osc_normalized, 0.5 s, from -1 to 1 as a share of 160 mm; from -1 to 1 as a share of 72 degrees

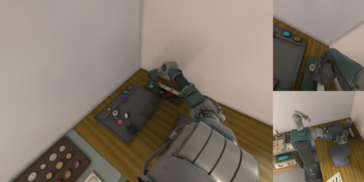R 474 -601 59, 1 -1 -100, 99 -17 2, 12, tips 17 28 106, 17 65 108, 6 44 69, -10 41 61, -22 40 55. Base. Head -46 48. Camera 107 -63 683, 47 -48 -75, -72 -70 0

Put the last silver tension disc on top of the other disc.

[0.009, -0.004, -0.073, 0.000, 0.000, 0.000, 1.00, 0.000, 0.000, 0.000, 0.000, 0.000, 0.000, 0.000, 0.000, 0.000, 0.000, 0.000, 0.000, 0.000, 0.000, 0.000, 0.000, 0.000, 0.000, 0.000, 0.000]
